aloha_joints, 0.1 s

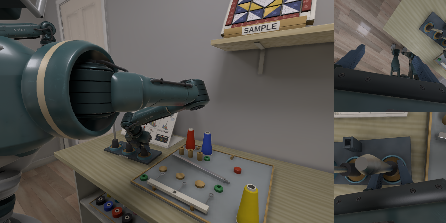R joints 84 39 -114 112 -142 68 100, 494 -164 858, 55 -8 -83, -15 -99 0, 33. L joints 136 41 -119 72 -59 104 -154, 494 308 1231, 0 0 -100, 0 -100 0, 110. Torso joints 413. Base. Camera -224 -430 1217, 96 20 -22, 20 -98 -1
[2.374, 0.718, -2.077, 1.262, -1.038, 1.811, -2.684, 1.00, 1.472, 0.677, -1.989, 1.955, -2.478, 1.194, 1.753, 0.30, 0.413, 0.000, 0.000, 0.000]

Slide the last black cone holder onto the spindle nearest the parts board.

[2.373, 0.717, -2.077, 1.259, -1.038, 1.811, -2.686, 1.00, 1.471, 0.672, -1.985, 1.948, -2.474, 1.198, 1.757, 0.39, 0.413, 0.000, 0.000, 0.000]
